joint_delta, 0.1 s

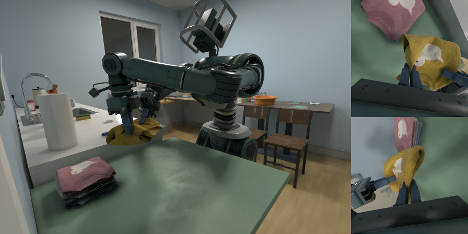R joints 56 22 -63 121 33 -73 -51, 457 61 1015, 58 56 -59, -42 -41 -81, 7. L joints 85 27 -72 74 -91 104 1, 534 139 1021, -10 -10 -99, -71 -69 14, 5. Torso joints 398. Base. Camera 684 677 1182, -51 -83 -23, -85 53 -5

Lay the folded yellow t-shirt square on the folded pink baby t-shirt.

R500499500500499499501499 L500501500502500500499495 B503496497
